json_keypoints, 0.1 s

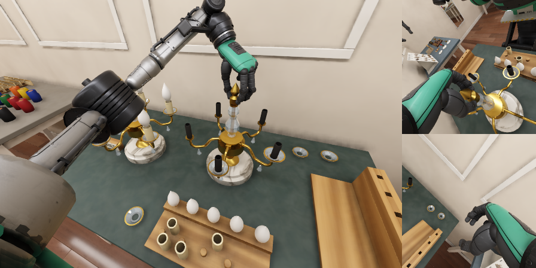R 542 -329 466, 1 0 -100, 98 20 1, 41, tips 15 19 124, 23 75 125, 6 75 125, -10 40 66, -22 39 60. L 563 118 303, -1 -1 -100, 43 90 -1, 19, tips 15 -30 124, 24 -65 126, 6 -63 124, -10 -41 57, -22 -41 51. Base. Head 23 32. Camera 151 36 519, 69 33 -64, 38 -92 -6
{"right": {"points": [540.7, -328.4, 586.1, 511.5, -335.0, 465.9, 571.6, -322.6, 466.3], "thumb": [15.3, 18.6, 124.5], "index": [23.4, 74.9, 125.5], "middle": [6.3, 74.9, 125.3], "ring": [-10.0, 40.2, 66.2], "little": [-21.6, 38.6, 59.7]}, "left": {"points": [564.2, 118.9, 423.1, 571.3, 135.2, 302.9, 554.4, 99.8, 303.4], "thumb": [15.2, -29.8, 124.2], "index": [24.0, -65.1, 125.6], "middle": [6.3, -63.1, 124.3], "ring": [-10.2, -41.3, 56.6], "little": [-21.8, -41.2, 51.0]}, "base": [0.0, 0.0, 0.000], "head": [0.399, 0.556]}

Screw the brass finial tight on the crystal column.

{"right": {"points": [540.2, -329.3, 586.1, 511.0, -335.8, 465.8, 571.2, -323.4, 466.3], "thumb": [15.2, 18.7, 124.5], "index": [23.4, 75.3, 125.4], "ring": [-10.0, 40.3, 66.4], "little": [-21.4, 38.6, 59.7]}, "left": {"points": [562.1, 117.0, 424.7, 567.1, 128.9, 304.8, 557.5, 105.8, 304.7], "thumb": [15.2, -33.8, 123.2], "index": [24.0, -63.1, 124.6], "middle": [6.3, -62.0, 123.3], "ring": [-9.2, -41.3, 56.6], "little": [-21.4, -41.2, 50.7]}, "base": [0.1, -0.1, 0.000]}
